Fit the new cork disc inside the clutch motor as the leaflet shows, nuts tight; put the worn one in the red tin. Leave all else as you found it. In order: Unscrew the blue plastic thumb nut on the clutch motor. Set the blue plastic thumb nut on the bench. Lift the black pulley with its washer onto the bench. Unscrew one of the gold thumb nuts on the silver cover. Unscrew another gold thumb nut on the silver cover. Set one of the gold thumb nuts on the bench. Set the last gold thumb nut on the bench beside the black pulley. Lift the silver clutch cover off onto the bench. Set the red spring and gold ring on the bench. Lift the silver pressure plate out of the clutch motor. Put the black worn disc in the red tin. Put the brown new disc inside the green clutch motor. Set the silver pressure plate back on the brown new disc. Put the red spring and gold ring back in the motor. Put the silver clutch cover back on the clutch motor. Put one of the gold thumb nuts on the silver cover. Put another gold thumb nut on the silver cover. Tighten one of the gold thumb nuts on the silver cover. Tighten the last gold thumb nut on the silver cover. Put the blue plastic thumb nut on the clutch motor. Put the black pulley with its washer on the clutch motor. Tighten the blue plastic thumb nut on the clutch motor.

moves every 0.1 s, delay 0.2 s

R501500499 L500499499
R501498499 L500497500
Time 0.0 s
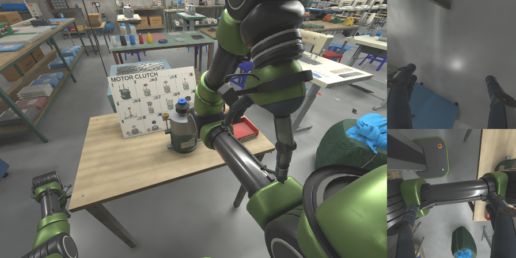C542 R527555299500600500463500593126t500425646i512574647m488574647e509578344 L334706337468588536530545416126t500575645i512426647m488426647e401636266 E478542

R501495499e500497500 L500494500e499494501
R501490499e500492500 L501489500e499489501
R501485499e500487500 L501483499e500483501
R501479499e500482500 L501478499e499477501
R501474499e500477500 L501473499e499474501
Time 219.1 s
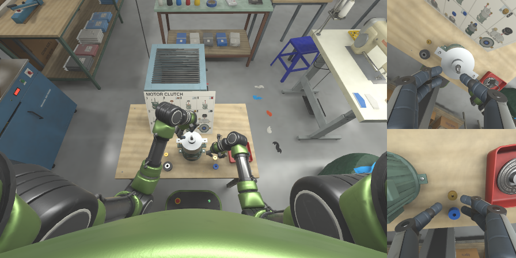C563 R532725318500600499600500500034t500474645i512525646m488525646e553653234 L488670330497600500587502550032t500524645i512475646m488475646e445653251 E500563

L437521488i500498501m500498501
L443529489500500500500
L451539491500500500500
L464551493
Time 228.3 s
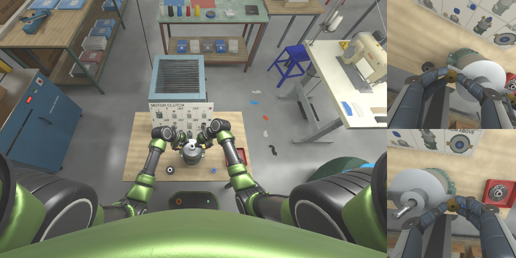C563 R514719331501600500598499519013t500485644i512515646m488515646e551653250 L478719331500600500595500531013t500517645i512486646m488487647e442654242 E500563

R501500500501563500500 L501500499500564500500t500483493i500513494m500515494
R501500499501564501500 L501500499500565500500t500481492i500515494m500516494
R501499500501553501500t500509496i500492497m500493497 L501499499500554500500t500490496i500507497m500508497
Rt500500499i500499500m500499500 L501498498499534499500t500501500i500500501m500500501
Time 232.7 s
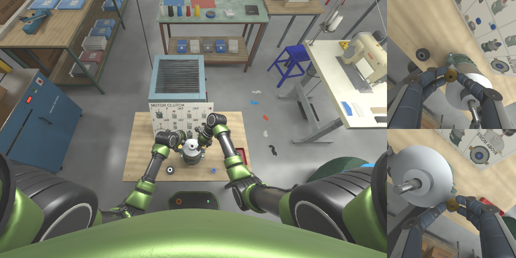C563 R514719330500600500577500564016t500483646i512516647m488516647e549652259 L478719331500600500569500572017t500518645i512484647m488484647e440653237 E500563

R500499500501571500500t500520490i500484494m500485494 L501500499500572499500t500480491i500515494m500512495
R500499500501572500500 L501499499500573499500t500482492
R501499500502570501500 L501499499500570499500t500487494i500510496m500508497
R501499499502567501500 L500498499500566499500t500485493i500513495m500510496
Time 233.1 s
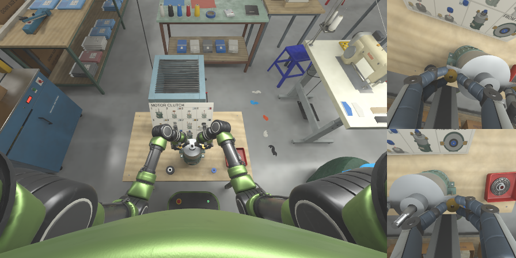C563 R514719331501600499600499497013t500484644i512514646m488514646e552653248 L478719331499600500600501508014t500517645i512485646m488486646e443654245 E500563

R501498499502550501500 L500498499500550499500t500483492i500514494m500512495
R500498499502529500500 L501498499500530500500t500482492i500516494m500513495
hold
R500499499501503500500
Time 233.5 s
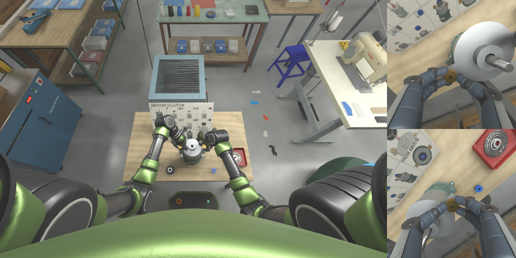C563 R514719331501600499571499429013t500484644i512514646m488514646e555653238 L478719330501600501578500438014t500516644i512485646m488486646e445653257 E500563

hold
hold
hold
L500499499500500500500
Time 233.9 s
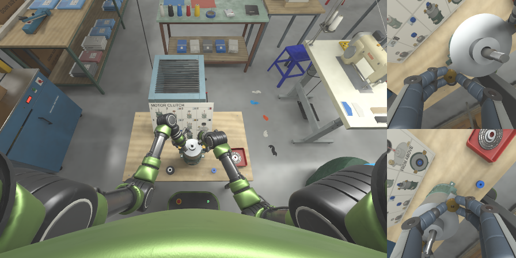C563 R514719331500600500563500422013t500484644i512514646m488514646e555653237 L478719330501600500571500429013t500516644i512485646m488486646e446652259 E500563

hold
hold
L501499499
L500499499
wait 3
R500498499t500516493i500487495m500488495 L500498499500499500500t500485494i500514495m500512496
R501498499500496500500t500507497i500494498m500495498 L501498500500495500500t500494498i500506498m500505498
R501498499500478500500t500499500i500501500m500501500 L501497500500477500500t500501500i500499500m500499500
R501497498500458500500t500498500i500502500m500502500 L501497500500458500500t500502500i500498500m500498500
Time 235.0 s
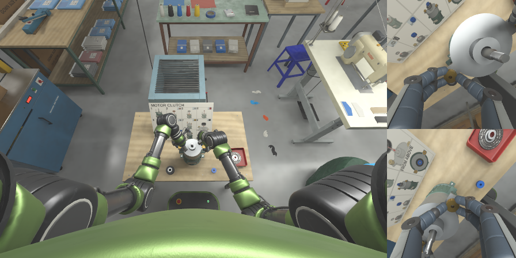C563 R514719331500600500563500423013t500484644i512514646m488514646e555653237 L478719330500600501571500429013t500516644i512485646m488486646e446652259 E500563

R500497498500441500500t500498500i500503500m500503500 L501497500500441500500t500502500i500497500m500497500
R500497498500433500500t500497500i500504500m500504500 L501498500500433499500t500503500i500496500m500497500
R499498499500429501500t500496500i500506500m500506500 L500498500500429499500t500505500i500494500m500495500
R499499499500428501500t500495500i500505500 L500499499500428499500t500505500
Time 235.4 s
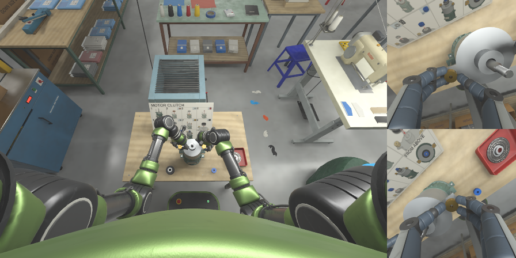C563 R514719331501600500587499450019t500480645i512516646m488517646e554654240 L478719331500600500592501461019t500519645i512483646m488483646e444653253 E500563

R499499499499429501500t500497500 L500499499501430499500t500503501m500497500
R500499499499431500500i500499500m500500501 L500500499501432500500i500501500m500500501
R500499499499446500500t500504500i500495500m500496500 L500500500502447499500t500497501i500505500m500504500
R500500499499468500500 L501500500502468499500t500495500m500505500
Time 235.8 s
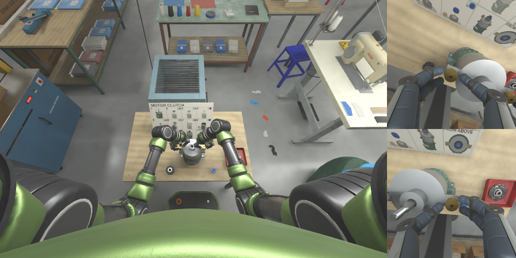C563 R514719331501600501596499529029t500476645i512522646m488522646e550653252 L478719331500600499592501540029t500524645i512478646m488478646e441654241 E500563

Ri500495500m500495500 L501500500501487499500t500495500i500505500m500506500
R501501499499498500500t500504500i500495500m500495500 Lt500495500i500505500m500505500
R501500499500513500500i500495500m500496500 L500500499500513500500t500495500i500505500m500500499
R500500499500533500500t500504501i500500499m500495500 L500500498500533501500t500495500i500500499m500499500
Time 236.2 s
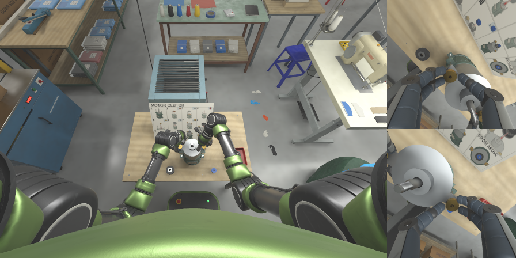C563 R514719330500600500572499569022t500479645i512517646m488518646e548652260 L478719331501600500564499577021t500520645i512482647m488482647e440653236 E500563

R500500499500552500500t500499501i500501500m500495500 L501500498500552501500t500497499i500503499m500504499
R500500499500564500500t500505498i500494498m500495498 L501500498500564500500t500489495i500509497m500511497
R500500500501570500500t500514494i500487496m500490496 L501500498500570499500t500481491i500515495m500517494
R499500500501572500500t500521489i500483493m500486493 L500499498500573499500t500479490i500516494m500517493
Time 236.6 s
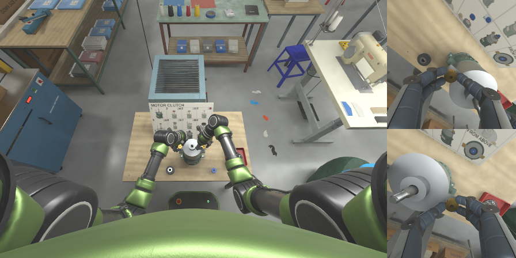C563 R514719331501600500588499547017t500481646i512516646m488515647e550653256 L478719331499600500583501556017t500517646i512484646m488483647e441653238 E500563

R500499500501571501500t500520491i500485494 L500499498500572499500
R500499500502569501500t500520491i500485494m500486494 L500499498500569499500
R500498500502561501500t500514494i500489496m500490496 L500499498499561500500t500486494i500510496m500511496
R500498500502541500500t500504499i500497499m500497499 L500498499499541500500t500496499i500503499m500503499
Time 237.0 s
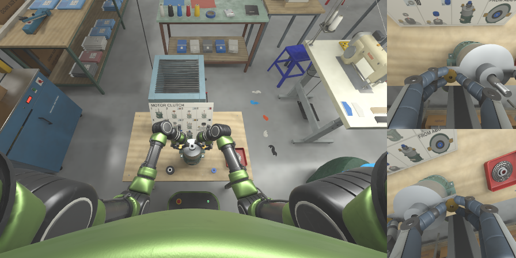C563 R514719331502600499595498468013t500483644i512513646m488513646e553654243 L478719331500600501598501479013t500516645i512486646m488485646e443653250 E500563

R500498500502516500500t500499500i500501500m500501500 L500498499499516500500t500501500i500499500m500499500
R500498499501484500500t500498500i500502500m500502500 L500498499500484500500t500502500i500498500m500498500
R499498499500458500500t500497500i500503500m500503500 L500498500500458500500t500503500i500497500m500497500
R499498499500440500500t500496500i500505500m500505500 L500498500500440500500t500504500i500495500m500496500
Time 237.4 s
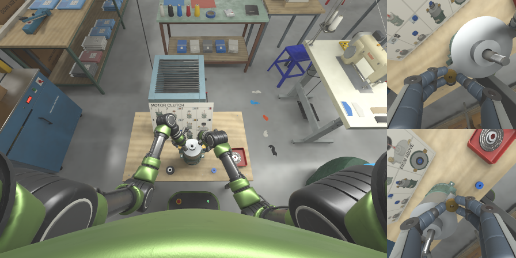C563 R514719331501600499565499424016t500482645i512515646m488515646e555653237 L478719330500600500573500432016t500517645i512485646m488484647e446652259 E500563

R499498499500432501500t500494500i500506500m500508500 L500498500500432499500t500506500i500493500m500495500
R499498499500429501500i500505500m500506500 L500499500500429499500t500504500i500495500
R500498499500428501500t500499500 L500499500501428499500
R500499499500429501500 L500499500501430500500
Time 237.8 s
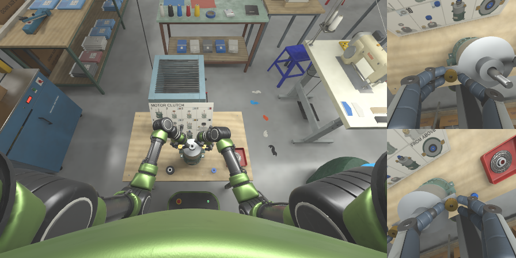C563 R514719331502600500595498470025t500477645i512519646m488520646e553654243 L478719331499600500598501482025t500522645i512480646m488480647e443653250 E500563

R500499499499432501500t500500501i500499500m500499500 L500499499501433500500t500499500i500501500m500502500
R500500499499449500500t500503501i500496500m500496500 L501499500502449499500t500495500i500505500m500505500
R500500499499470500500t500504500 L501500500m500505500
Rt500505500i500496500m500496500 Lt500495500i500505500m500505500
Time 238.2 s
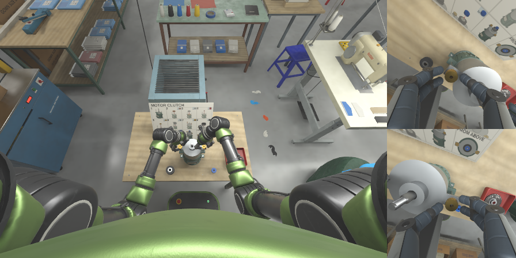C563 R514719331500600501587499549030t500475645i512522646m488523646e550653255 L478719331499600499581501558029t500524645i512477646m488478647e441653239 E500563

R500500499499498500500t500505500i500496500m500496500 L501501498500498500500t500495500i500505500m500502500
R500500499500515500500t500505500i500496500m500496500 L501500498500514500500t500495500i500505500m500500499
R500500499500535500500t500505500i500496500m500496500 L501500498500535501500t500501500i500505500
R500500500500554500500t500499500i500501500m500496500 L500500498500554500500t500496499i500503499m500504499
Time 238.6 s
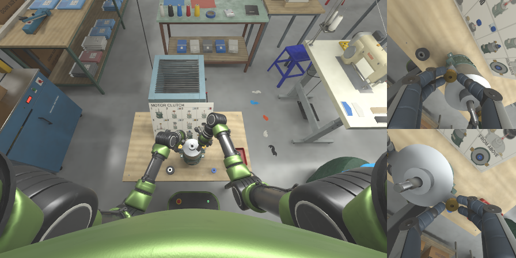C563 R514719330500600500572500570021t500480645i512518646m488518646e548652260 L478719331500600500564499577018t500518645i512483646m488482647e440653236 E500563

R500500500500565500500t500501500i500499500m500501500 L501500498500565500500t500488495i500508496m500511497
R500500500501570500500t500509497i500494498m500495498 L501499499500570499500t500480491i500512495m500515495
R500500500501572500500t500518493i500488496m500490496 L501499498500572499500
R500499499501571500500t500523489i500484494m500485494 L500499498500572499500t500481491i500513495
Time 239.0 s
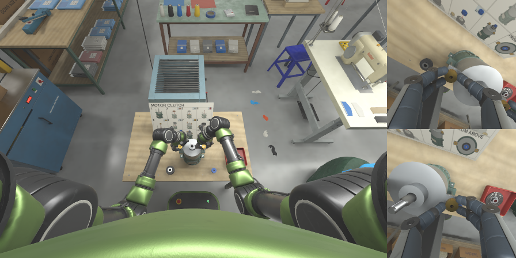C563 R514719331501600500596499527018t500481646i512517647m488516647e550653252 L478719331499600500593501538016t500518646i512485646m488484646e441654241 E500563

R501499500501568501500 L500499498500569500500t500480491i500514494m500514495
R501499499502559501500i500485494m500486494 L500498498500560500500
R501498499502540501500 L500498499499540500500
R500498499t500520491
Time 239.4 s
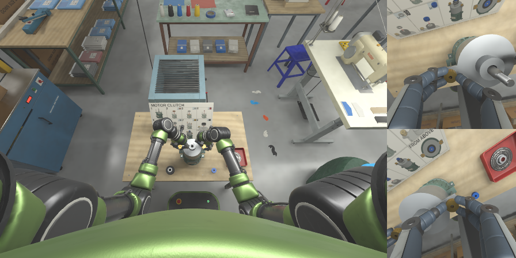C563 R514719331501600499586498449014t500484645i512514646m488514646e554654240 L479719331500600501591500459013t500516645i512486646m488485646e444653253 E500563

Rt500518492i500487495m500487495 Lt500484494i500511496m500512496
Rt500519492 Lt500487495i500509497m500510497
Rt500514494i500490496m500490496
L500499499m500510496
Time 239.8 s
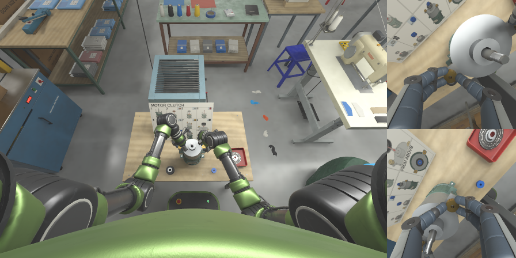C563 R514719331500600500563500422014t500484645i512514646m488514646e555653237 L478719330500600500571500430013t500516645i512486646m488485646e446652259 E500563

Li500510496
Ri500489496
R500498499
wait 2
Rt500509497i500493498m500493498 Lt500491497i500506498m500507498
R500498499500496500500t500502499i500498499m500498499 L500498499501496500500t500498499i500502499m500502499
R500497499500478500500t500499500i500501500m500501500 L500498499501478500500t500501500i500499500m500499500
R500497498500458500500t500498500i500502500m500502500 L500498500500458500500t500502500i500498500m500498500
R500497498500441500500t500497500i500503500m500504500 L500498500500441500500t500503500i500496500m500497500
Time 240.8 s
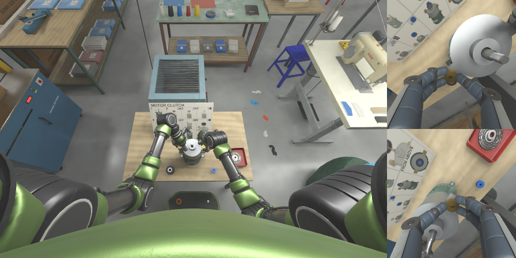C563 R514719331500600500564500423015t500483645i512515647m488515646e555653237 L478719330500600500572500430015t500516645i512485646m488484646e446652259 E500563

R499498498500433500500t500495500i500506500m500505500 L500498499500433499500t500505500i500494500m500495500
R499498499500429500500t500495500m500505500 L500498499500429499500t500505500i500494500
R499499499500428501500t500496500i500504500m500504500 L500499499500428499500
R500499499499429501500t500499500 L500499500501430499500m500498500
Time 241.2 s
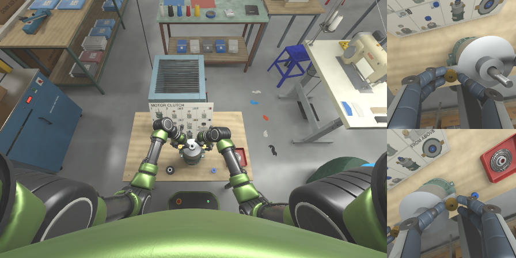C563 R514719331501600500595499468023t500479645i512519647m488519646e553654242 L478719331499600500598501480023t500521645i512481646m488481646e444653250 E500563

R500500499499431501500i500499500m500500501 L500500500501432500500t500499500i500500501m500501500
R500500499499446500500t500505500i500495500m500496500 L501500500502447499500t500495500i500504500m500505500
R500500499499468500500 L501500500502468499500i500505500
R500500499t500505500i500495500m500495500 Lt500495500i500506500m500505500
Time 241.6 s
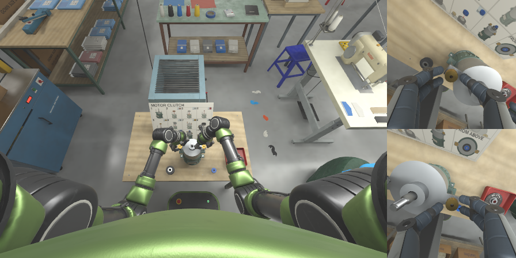C563 R514719331500600501588499547030t500476645i512522647m488522646e550653255 L478719331499600499582501557029t500524645i512477647m488478646e441653239 E500563

Rt500505500i500495500m500495500 L501500498500497500500t500495500i500505500m500505500
R500500499500513500500t500505500i500495500m500495500 L501500498500513500500t500495500i500505500m500499500
R500500499500533500500t500502500i500498500m500495500 L501500498500533501500t500501500i500505500
R500500499500553500500t500503499i500497499m500497499 L500500498500552500500t500497499i500503499m500504499
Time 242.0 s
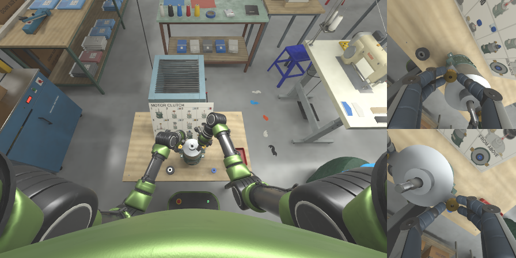C563 R514719330500600500572500570019t500481645i512517647m488517647e548652260 L478719331500600500563499577018t500518645i512483647m488483647e440653236 E500563

R500500499500564500500t500511495i500491496m500491496 L501500498500565500500t500488495i500509496m500511497
R500500500501570500500t500519491i500485494m500486494 L501499499500570499500t500483493i500510496m500513496
R500500500501572500500t500521490i500484493m500485493 L501499499500573499500t500486494i500508497m500509497
R500499500501572500500m500485494 L500499498500572499500t500485494i500510496m500509497
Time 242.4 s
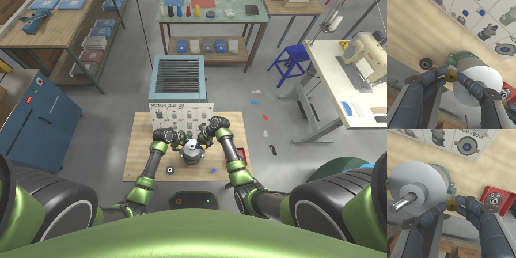C563 R514719331501600500596499529015t500483645i512515647m488515647e550653253 L478719331499600500592501540016t500518646i512485647m488484646e441654240 E500563

R501499499502569501500 L500499498500569500500t500483493i500512495m500511496
R501499499502561501500t500514494i500489496m500490496 L500499498500561500500t500487495i500509497m500508497
R500499499502541501500t500504499i500497499m500497499 L500499499500541500500t500496499i500503499m500502499
R500499499501516500500t500499500i500501500m500501500 L500498499499516500500t500501500i500499500m500499500
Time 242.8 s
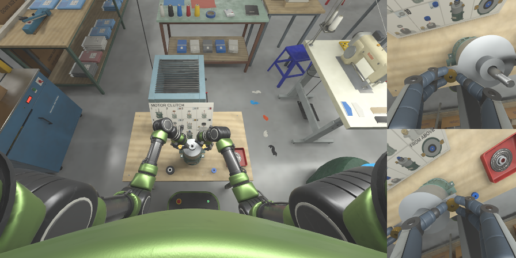C563 R514719331501600499587498450013t500484644i512514646m488514646e553654241 L478719331500600501592500460014t500516645i512486646m488485646e444653253 E500563

R500498499501484500500t500498500i500502500m500502500 L500498500499483500500t500503500i500498500m500498500
R499498498500458499500t500497500i500503500m500503500 L500498500500458500500t500504500i500497500m500497500
R499498499500440500500t500496500i500505500m500505500 L500498500500440500500t500504500i500495500m500496500
R499498499500432500500t500495500i500506500m500506500 L500498499500432499500t500505500i500494500m500495500
